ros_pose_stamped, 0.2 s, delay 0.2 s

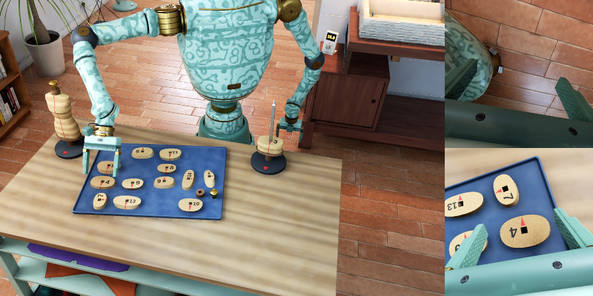R 493 -574 903, 59 -25 -76, -41 -91 -1, 93. L 12 359 462, 0 0 -100, 47 88 0, 110. Base. Camera 1567 -459 1862, -73 21 -65, 28 96 0
right_pose: {position: {x: 0.4926, y: -0.5739, z: 0.9034}, orientation: {x: 0.918, y: -0.198, z: 0.337, w: 0.066}}
right_gripper: {position: 0.0932}
left_pose: {position: {x: 0.0119, y: 0.3585, z: 0.4621}, orientation: {x: -0.244, y: -0.970, z: 0.001, w: 0.001}}
left_gripper: {position: 0.1100}
base: {forward: 0.0000, left: 0.0000, turn_left: 0.000}

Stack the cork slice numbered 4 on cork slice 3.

right_pose: {position: {x: 0.4937, y: -0.5754, z: 0.8812}, orientation: {x: 0.918, y: -0.198, z: 0.337, w: 0.066}}
left_pose: {position: {x: 0.0119, y: 0.3584, z: 0.4620}, orientation: {x: -0.244, y: -0.970, z: 0.001, w: 0.002}}
base: {forward: 0.0002, left: 0.0001, turn_left: 0.000}
